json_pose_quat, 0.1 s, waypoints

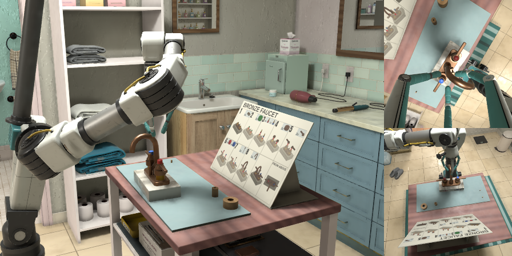R 446 -79 215, 0 0 -100, -100 4 0, 39, tips 0 -26 200, 23 13 199, -22 13 199. Base. Camera -34 -1403 581, 41 88 -25, 91 -42 -1
{"arm": {"position": [0.446, -0.079, 0.215], "rotation": [0.000, 0.692, -0.722, 0.001], "gripper": 0.039, "thumb": [0.000, -0.026, 0.200], "index": [0.023, 0.013, 0.199], "middle": [-0.022, 0.013, 0.199]}, "base": [0.000, 0.000, 0.000]}

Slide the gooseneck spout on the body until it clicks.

{"arm": {"position": [0.446, -0.079, 0.194], "rotation": [0.002, 0.704, -0.710, 0.000], "index": [0.022, 0.013, 0.199]}}
